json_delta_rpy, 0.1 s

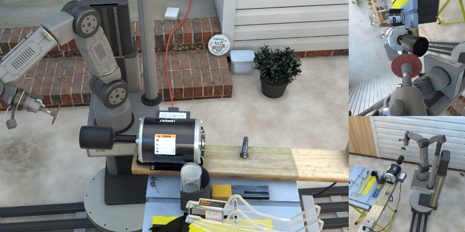R 351 -129 1130, 11 87 -48, 6 -49 -87, 0. Base. Camera 1390 210 2090, -72 2 -69, 5 100 -2

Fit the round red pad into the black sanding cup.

{"arm": {"position": {"x": -0.3, "y": 1.6, "z": -13.9}, "rotation": {"roll": 3.9, "pitch": -0.4, "yaw": 0.0}}}
